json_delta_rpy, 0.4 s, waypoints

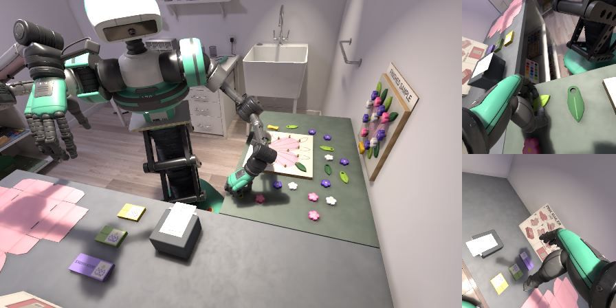R 487 -97 390, 0 0 -100, 100 0 0, 96, tips 15 -12 123, 21 106 124, 4 106 125, -13 107 122, -28 104 102. L 426 292 0, 0 7 -100, 9 99 7, 12, tips 18 -27 106, 18 -65 107, 6 -44 71, -10 -40 64, -21 -39 57. Base. Camera 961 198 667, -75 10 -65, 19 98 -7

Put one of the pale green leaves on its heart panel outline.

{"left": {"position": {"x": -1.2, "y": 1.8, "z": 6.8}, "rotation": {"roll": 0.0, "pitch": 0.0, "yaw": 1.2}, "grip": 0.00, "thumb": {"thumb_x": 0.0, "thumb_y": -2.1, "thumb_z": -0.8}, "index": {"index_x": 1.0, "index_y": 4.5, "index_z": -1.4}, "middle": {"middle_x": 0.0, "middle_y": 0.0, "middle_z": -4.6}, "ring": {"ring_x": 0.1, "ring_y": -0.5, "ring_z": -4.2}, "little": {"little_x": 0.5, "little_y": -0.6, "little_z": -2.8}}, "base": {"forward": 0.0, "left": -0.1, "turn_left": 0.0}}
